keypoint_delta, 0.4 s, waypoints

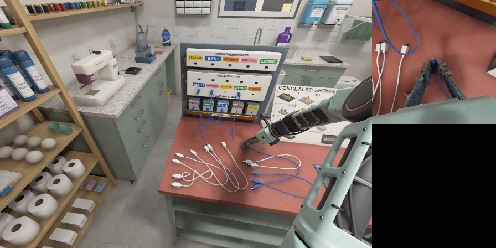R 322 612 573, -33 85 40, 77 0 63, 20. Base. Camera 637, 0 64 77, 100 0 0

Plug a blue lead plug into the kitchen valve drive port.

R498504500508500506492500494 B501501500
